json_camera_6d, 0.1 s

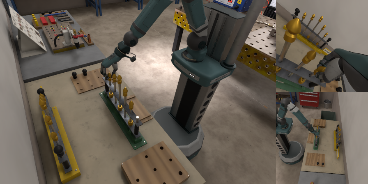R -158 -88 980, -10 72 68, -94 15 -29, 11, tips 14 32 124, 23 58 125, 6 58 125. Base. Camera 837, 5 -72 -69
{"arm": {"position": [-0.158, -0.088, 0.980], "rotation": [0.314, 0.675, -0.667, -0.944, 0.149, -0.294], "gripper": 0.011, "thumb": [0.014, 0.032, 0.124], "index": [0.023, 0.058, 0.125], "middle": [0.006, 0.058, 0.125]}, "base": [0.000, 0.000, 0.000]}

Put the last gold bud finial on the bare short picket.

{"arm": {"position": [-0.158, -0.087, 0.981], "rotation": [0.316, 0.674, -0.668, -0.944, 0.150, -0.295], "gripper": 0.011, "thumb": [0.015, 0.031, 0.124], "index": [0.024, 0.059, 0.125], "middle": [0.006, 0.059, 0.125]}, "base": [0.000, 0.000, 0.000]}
